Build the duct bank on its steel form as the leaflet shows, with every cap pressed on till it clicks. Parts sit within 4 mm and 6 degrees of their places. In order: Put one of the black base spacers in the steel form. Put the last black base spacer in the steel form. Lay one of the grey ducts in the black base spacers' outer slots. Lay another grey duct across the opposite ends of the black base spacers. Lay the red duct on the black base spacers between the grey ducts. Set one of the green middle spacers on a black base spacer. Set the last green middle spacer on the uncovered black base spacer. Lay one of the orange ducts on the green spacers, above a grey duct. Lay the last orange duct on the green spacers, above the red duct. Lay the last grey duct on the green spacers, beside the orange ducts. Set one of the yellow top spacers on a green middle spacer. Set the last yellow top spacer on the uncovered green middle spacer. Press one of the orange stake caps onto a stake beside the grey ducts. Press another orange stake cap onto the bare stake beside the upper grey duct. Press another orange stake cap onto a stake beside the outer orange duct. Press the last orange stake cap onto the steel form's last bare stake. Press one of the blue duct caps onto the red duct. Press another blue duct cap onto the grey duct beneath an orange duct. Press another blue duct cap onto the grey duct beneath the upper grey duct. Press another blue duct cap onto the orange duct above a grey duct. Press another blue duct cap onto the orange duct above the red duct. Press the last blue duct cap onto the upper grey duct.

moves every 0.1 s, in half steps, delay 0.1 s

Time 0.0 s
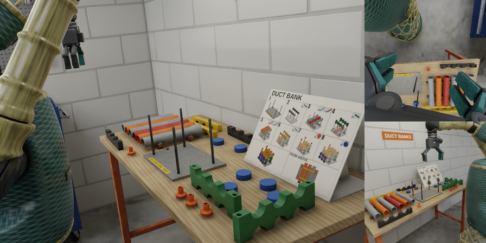C515 R389530596500600500490500600112e430465483

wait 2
R500502500e503492501
Re505482502
Re506474504
Re506472506
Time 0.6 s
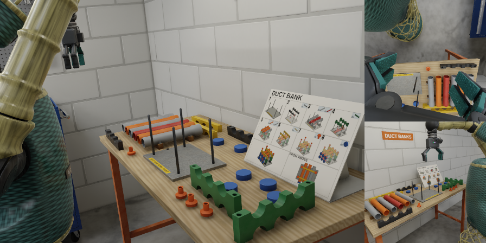C515 R389530596500600500490500600112e431463483

Re506472506
R500500500e506474504
Re504478505
R500498500e503482503
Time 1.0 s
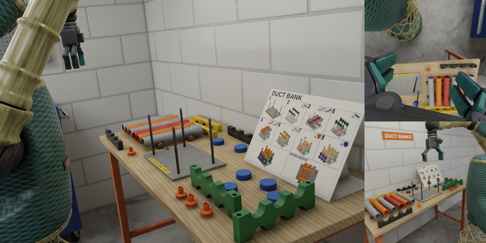C515 R389530596500600500490500600112e432456484

R500498500
hold
hold
hold
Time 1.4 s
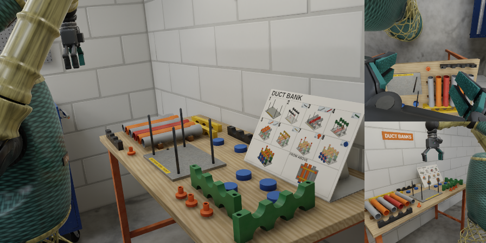C515 R389530596500600500490500600112e432455485

hold
R514500493e527514497
R535500486500500500460e554528490
R567500473500500500460e562526470
